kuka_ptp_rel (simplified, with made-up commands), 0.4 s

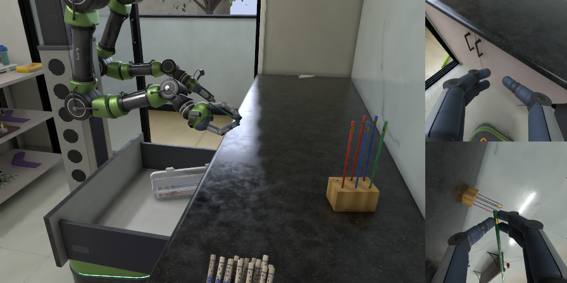R joints 8 -17 124 -31 -58 0, 544 -357 361, 96 -29 2, 13 48 87, 2, tips 0 -9 145, 12 10 146, -12 10 146. L joints -4 -36 131 26 -39 88, 420 218 247, 69 32 -64, 42 -91 0, 20, tips 0 20 145, 12 -18 147, -12 -18 147. Torso joints 603. Base. Camera 557 -1309 727, -8 91 -42, 100 8 -1

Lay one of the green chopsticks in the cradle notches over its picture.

R: PTP_REL {A1 -6.82, A2 -10.03, A3 6.06, A4 -10.88, A5 -3.75, A6 -15.47}
R: GRIP(0.0)
L: GRIP(19.7)
